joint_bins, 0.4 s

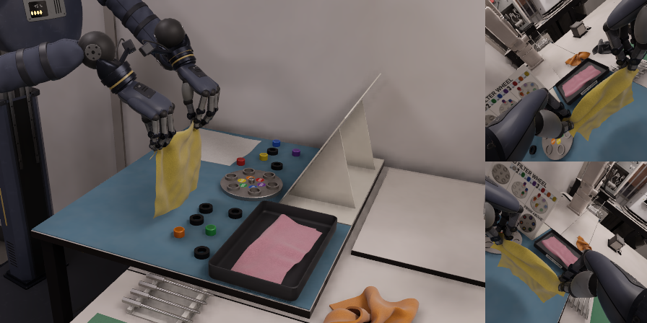R joints 56 34 -52 87 53 -67 23, 641 -141 232, -4 12 -99, 94 34 0, 0, tips 14 37 126, 21 51 126, 3 52 126, -13 47 121, -28 49 109. L joints 45 11 -46 92 16 -87 50, 607 26 214, 1 -10 -99, -100 -2 0, 0, tips 15 -38 125, 21 -50 126, 4 -48 126, -13 -47 121, -28 -49 109. Torso joints 770. Base. Camera 1384 -927 670, -51 75 -41, 82 57 2

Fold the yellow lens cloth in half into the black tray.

123 128 127 127 126 133 127 0 128 128 128 128 128 128 128 128 128 128 128 128 128 128 128 123 128 126 126 124 133 131 0 128 128 128 128 128 128 128 128 128 128 128 128 128 128 128 128 128 128 128
